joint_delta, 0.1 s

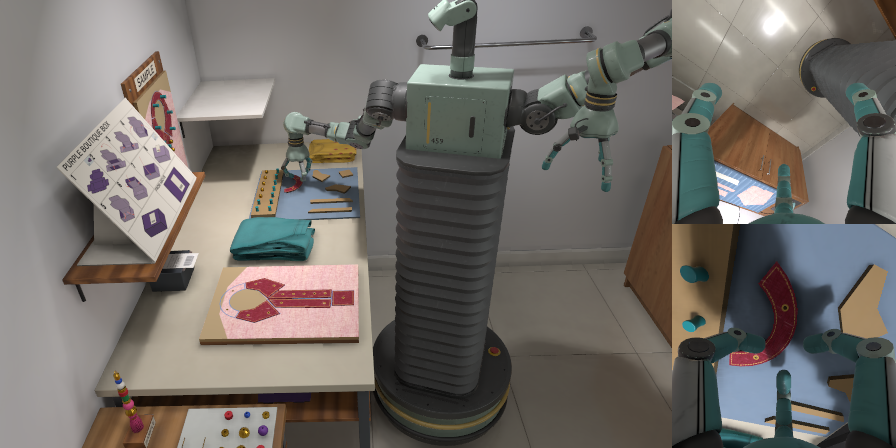R joints -46 21 96 70 83 -117 -156, -235 -652 43, 1 1 -100, -20 98 0, 46, tips 0 -31 133, 27 16 133, -27 15 133. L joints -4 127 25 125 -80 99 -79, 307 330 482, 0 0 -100, 0 -100 0, 142, tips 0 82 147, 71 -41 147, -71 -41 147. Torso joints 481. Base. Camera 1513 193 1073, -78 -31 -55, -34 94 -5

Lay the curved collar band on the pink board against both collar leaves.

R503501499493487513489501t500500500i500500500m500500500 B500500500
